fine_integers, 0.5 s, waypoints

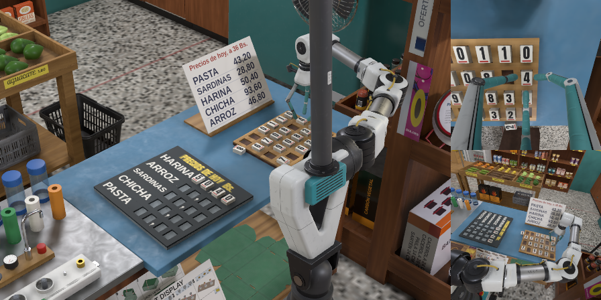R 557 -566 49, 0 0 -100, -47 -88 0, 42, tips 0 -28 200, 23 14 199, -23 14 199. Base. Camera -830 1106 1383, 60 -56 -57, -67 -74 1
55696,-56634,4860,-30482,7559,76,4166,0,-2759,19966,2325,1377,19932,-2329,1380,19944,0,0,0

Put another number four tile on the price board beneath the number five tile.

55751,-56749,2849,-30488,7492,10,4223,0,-2827,20017,2319,1378,19926,-2335,1391,19939,7,-10,1
